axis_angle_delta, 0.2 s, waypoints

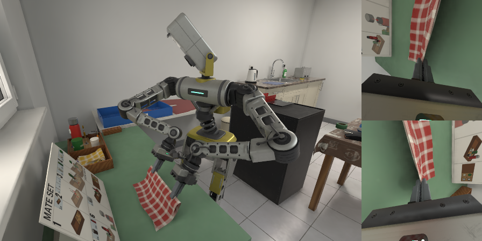R 364 -67 67, 54 -19 -82, 78 -27 57, 2. L 425 111 68, 53 -19 -82, -78 27 -57, 2. Base. Camera 833 481 592, -73 -59 -35, -63 78 -1

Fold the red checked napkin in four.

right position: -1.2 0.4 -1.1; rotation: -0.61 -0.79 0.06 0.5; gripper: 0.0
left position: -1.2 0.4 -1.2; rotation: -0.61 -0.79 0.03 0.2; gripper: 0.5
base: 0.0 0.0 0.0
